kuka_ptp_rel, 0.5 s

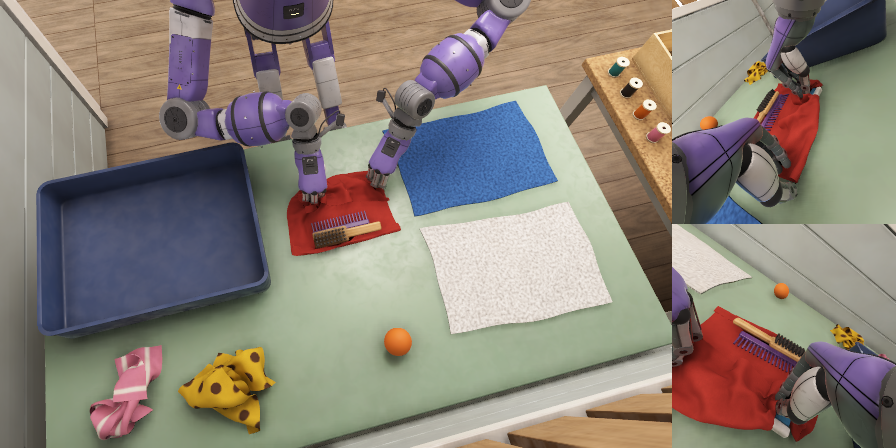R joints 69 27 -63 117 13 -99 73, 477 -49 29, 0 0 -100, 99 -14 0, 0, tips 13 39 124, 18 50 125, 4 49 126, -12 47 121. L joints 99 57 -98 118 50 -40 31, 455 115 15, 0 0 -100, -70 71 0, 21, tips 15 -29 125, 21 -65 125, 4 -65 125, -13 -65 122. Torso joints 405. Base. Camera 955 -135 1040, -36 10 -93, 25 97 1

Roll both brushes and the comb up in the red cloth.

R: PTP_REL {A1 0.09, A2 -0.18, A3 0.02, A4 -0.26, A5 0.01, A6 0.04, A7 -0.07}
L: GRIP(21.6)
L: SET_middle({middle_x -1.2, middle_y -0.6, middle_z 0.5})
